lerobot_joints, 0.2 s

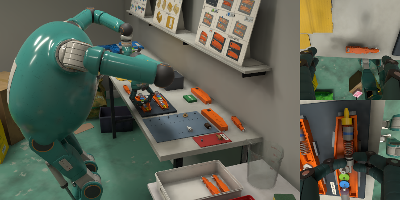R joints 88 39 -76 121 67 -91 -80, 369 -27 21, 11 0 -99, -99 0 -11, 10, tips 0 -15 129, 12 13 131, -12 13 131. L joints 87 90 -70 132 -88 80 -26, 368 273 106, -1 0 -100, 0 -100 0, 126, tips 0 75 145, 12 -74 147, -12 -74 147. Torso joints 431. Base. Camera -22 -1415 661, 27 88 -39, 95 -30 -2
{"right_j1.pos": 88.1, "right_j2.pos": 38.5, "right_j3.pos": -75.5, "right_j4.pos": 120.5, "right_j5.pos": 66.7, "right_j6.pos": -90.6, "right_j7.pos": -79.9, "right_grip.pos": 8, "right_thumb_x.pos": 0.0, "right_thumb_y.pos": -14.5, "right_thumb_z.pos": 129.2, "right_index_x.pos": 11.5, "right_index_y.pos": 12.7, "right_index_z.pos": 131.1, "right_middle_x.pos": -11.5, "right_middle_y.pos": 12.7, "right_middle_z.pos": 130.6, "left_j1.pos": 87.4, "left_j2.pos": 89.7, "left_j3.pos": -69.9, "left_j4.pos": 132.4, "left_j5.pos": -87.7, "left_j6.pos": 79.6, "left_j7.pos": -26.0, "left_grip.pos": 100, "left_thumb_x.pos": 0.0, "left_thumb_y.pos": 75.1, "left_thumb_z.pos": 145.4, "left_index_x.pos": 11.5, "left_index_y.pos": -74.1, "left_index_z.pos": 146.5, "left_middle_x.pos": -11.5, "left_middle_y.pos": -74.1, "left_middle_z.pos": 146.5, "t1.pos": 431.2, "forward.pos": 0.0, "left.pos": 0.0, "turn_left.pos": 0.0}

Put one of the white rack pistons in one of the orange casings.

{"right_j1.pos": 88.1, "right_j2.pos": 38.5, "right_j3.pos": -75.5, "right_j4.pos": 120.5, "right_j5.pos": 66.7, "right_j6.pos": -90.6, "right_j7.pos": -79.9, "right_grip.pos": 7, "right_thumb_x.pos": 0.0, "right_thumb_y.pos": -14.5, "right_thumb_z.pos": 129.2, "right_index_x.pos": 11.5, "right_index_y.pos": 12.7, "right_index_z.pos": 131.1, "right_middle_x.pos": -11.5, "right_middle_y.pos": 12.7, "right_middle_z.pos": 130.6, "left_j1.pos": 87.4, "left_j2.pos": 89.7, "left_j3.pos": -69.9, "left_j4.pos": 132.4, "left_j5.pos": -87.7, "left_j6.pos": 79.6, "left_j7.pos": -26.0, "left_grip.pos": 100, "left_thumb_x.pos": 0.0, "left_thumb_y.pos": 75.2, "left_thumb_z.pos": 145.4, "left_index_x.pos": 11.5, "left_index_y.pos": -74.1, "left_index_z.pos": 146.5, "left_middle_x.pos": -11.5, "left_middle_y.pos": -74.1, "left_middle_z.pos": 146.5, "t1.pos": 431.1, "forward.pos": 0.0, "left.pos": 0.0, "turn_left.pos": 0.0}
